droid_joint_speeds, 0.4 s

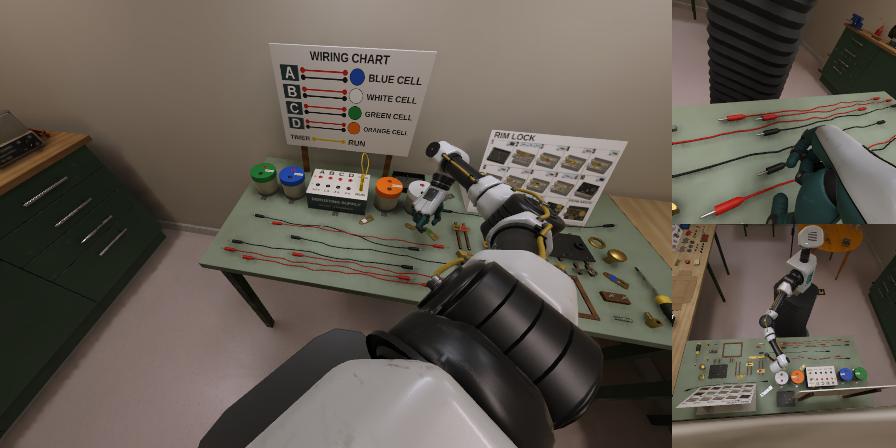R joints 5 68 65 99 -111 -101, 229 -579 75, -28 1 -96, 5 100 0, 18, tips 16 24 106, 17 70 106, 6 44 73, -10 40 65, -21 39 58. Torso joints 409. Base. Head -38 50. Camera 55 -54 657, 50 -39 -77, -61 -79 0

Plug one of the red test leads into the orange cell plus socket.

[-0.06, -0.14, -0.40, -0.22, 0.09, -0.47, 0.89, 0.001, 0.001, 0.001, 0.001, -0.004, 0.001, 0.000, 0.000, 0.000, 0.000, 0.000, 0.000, 0.000, 0.000, 0.000, 0.000, 0.000, 0.000, 0.000, 0.00, 0.00]
